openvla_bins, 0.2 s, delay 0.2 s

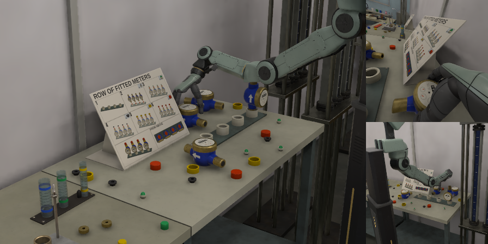R 24 -44 2506, 12 99 5, -94 13 -32, 94, tips 19 1 149, 28 113 150, 5 115 150, -16 113 145. Base. Camera 941, 0 -93 -37

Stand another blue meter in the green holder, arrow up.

128 131 129 128 128 128 167 129 137 129 128 123 129 128 125 128 128 128 128 128 128 128
